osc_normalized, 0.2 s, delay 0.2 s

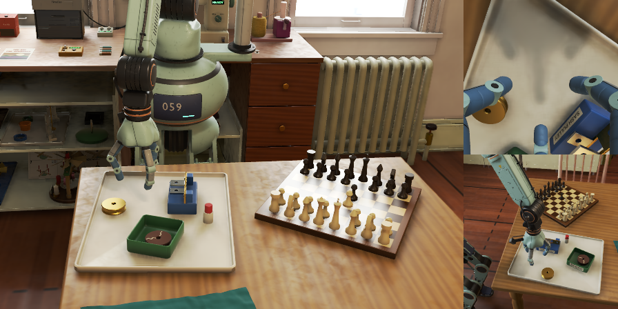R 476 -107 56, 0 0 -100, 7 100 0, 73, tips 0 -44 146, 38 22 146, -39 23 147. Base. Camera 1693 -67 702, -89 13 -43, 12 99 4

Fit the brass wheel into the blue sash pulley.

[0.050, -0.036, -0.005, 0.001, 0.001, 0.212, -0.03, 0.000, 0.000, 0.000, 0.000, 0.000, 0.000, 0.000, 0.000, 0.000, 0.000, 0.000, 0.000]
